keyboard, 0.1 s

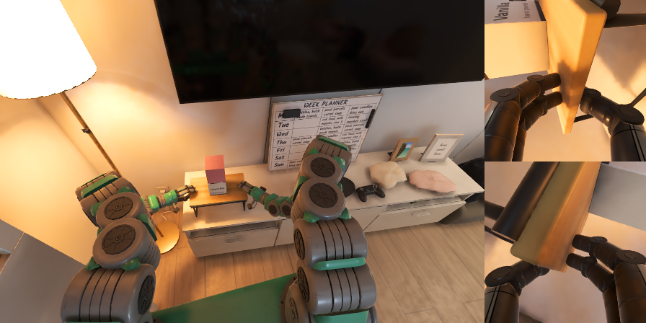R -1 899 640, -69 29 66, -42 -91 -4, 9, tips 0 -15 145, 12 15 145, -12 7 146. L -251 899 606, 80 27 54, -29 96 -5, 7, tips 0 14 145, 12 -12 146, -12 -9 146. Camera 1050, 0 74 67, 100 0 0

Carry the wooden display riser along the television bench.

R> d5 r5 w2 x9 L> d6 r5 w3 x7
